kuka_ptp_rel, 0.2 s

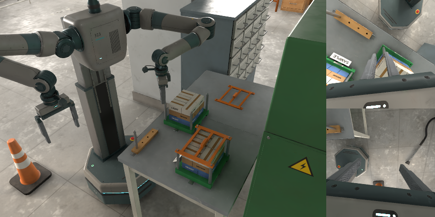R joints -7 111 -6 132 -82 66 -140, 382 -465 283, 0 0 -100, 0 -100 0, 128. L joints 87 29 -101 127 -100 82 -29, 444 87 187, 1 0 -100, -79 61 -1, 28. Torso joints 810. Base. Camera 1342 -754 1070, -58 54 -61, 71 71 -4

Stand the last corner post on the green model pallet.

R: PTP_REL {A1 -0.05, A2 0.03, A3 0.06, A4 0.07, A5 -0.03, A6 -0.01, A7 0.10}
L: PTP_REL {A1 0.54, A2 -5.02, A3 0.53, A4 -3.29, A5 1.33, A6 0.03, A7 -6.59}
